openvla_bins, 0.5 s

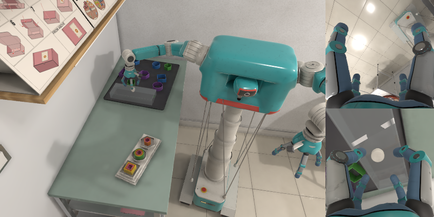R -211 -164 1552, -1 73 69, -99 10 -12, 66, tips 0 -40 123, 40 0 123, 0 40 123, -39 0 123. L 485 180 834, -1 72 70, -95 -22 22, 126, tips 0 73 123, 73 0 123, 0 -73 123, -73 0 123. Base. Camera 1929, 1 -72 -69

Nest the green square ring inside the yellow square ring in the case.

114 74 197 128 142 140 135 128 128 128 128 128 128 128 128 128 128 128 128 128 128 128 128 128 128 255 128 128 128 128 128 128 128 128 128 128 128 128 128 128 128
